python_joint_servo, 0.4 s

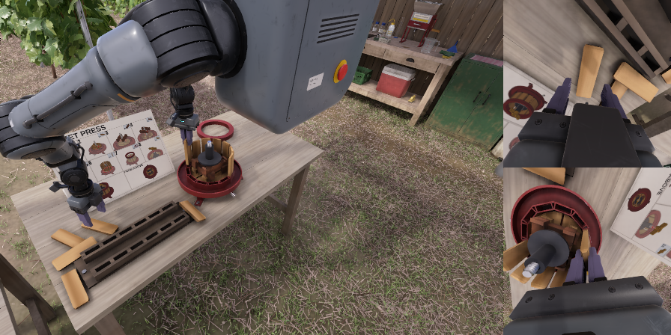R joints 82 6 -123 78 -56 -1 -135, 459 -35 986, -1 0 -100, 87 50 -1, 11. L joints 51 41 -96 58 -48 -8 -45, 456 377 846, 0 0 -100, -49 87 0, 59. Torso joints 656. Base. Camera -317 477 1610, 49 -60 -63, -73 -68 8
right.servo_j([1.428, 0.097, -2.142, 1.364, -0.974, -0.023, -2.364])
right.gripper.move(0.011)
left.servo_j([0.899, 0.707, -1.672, 1.010, -0.842, -0.144, -0.778])
left.gripper.move(0.059)
torso.move(0.656)
base.move(0.000, 0.000, 0.000)

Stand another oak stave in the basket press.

right.servo_j([1.404, 0.100, -2.155, 1.347, -0.949, -0.040, -2.371])
right.gripper.move(0.000)
left.servo_j([0.844, 0.609, -1.695, 0.835, -0.765, -0.092, -0.844])
